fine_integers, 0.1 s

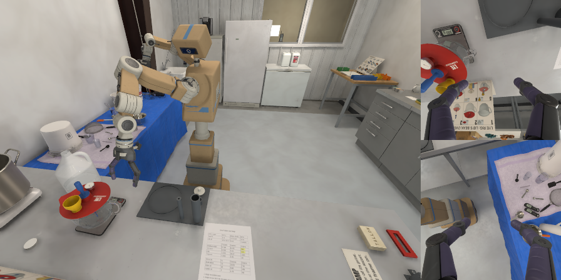R 493 -186 427, 12 37 -92, 95 -32 0, 75, tips 0 -46 146, 0 45 147. L 180 731 285, 12 30 -94, -98 19 -6, 85, tips 0 51 146, 0 -51 146. Base. Camera -238 1173 807, 12 -82 -56, -99 -14 -1
49250,-18610,42734,-23360,-16686,-4707,7455,0,-4585,14620,0,4530,14668,17977,73132,28543,-18237,21776,2294,8500,0,5105,14613,0,-5054,14647,0,0,0

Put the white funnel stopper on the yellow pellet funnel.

49249,-18619,42746,-23353,-16679,-4725,7407,0,-4597,14622,0,4486,14665,13328,70801,26158,-18830,21467,2117,8497,0,5083,14614,0,-5140,14628,-7,-11,-1
